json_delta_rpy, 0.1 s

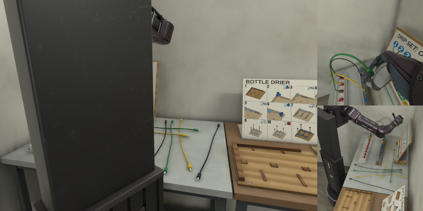R 481 -329 353, -16 70 -70, 96 -6 -27, 3, tips 15 28 91, 15 48 91, 6 37 53, -8 36 47, -18 35 43. Base. Camera -476 188 420, 69 -67 -27, -70 -71 -1

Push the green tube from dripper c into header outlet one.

{"arm": {"position": {"x": -0.7, "y": -0.5, "z": 0.0}, "rotation": {"roll": 0.0, "pitch": 0.0, "yaw": -0.2}, "grip": 0.00}, "base": {"forward": -0.7, "left": -2.2, "turn_left": 0.3}}
